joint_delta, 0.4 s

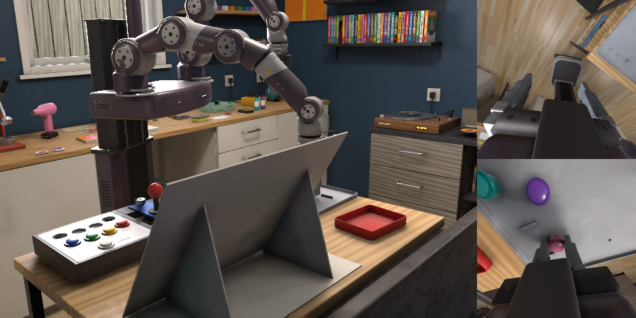R joints -4 68 23 45 0 44 129, 582 -149 848, 1 0 -100, -83 56 -1, 32. L joints 0 12 11 120 0 37 0, 379 191 1087, 0 0 -100, 0 -100 0, 94. Torso joints 794. Base. Camera 886 -1358 1263, -38 89 -25, 92 39 -3

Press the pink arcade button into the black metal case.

R501487503508502500498468 B500500500
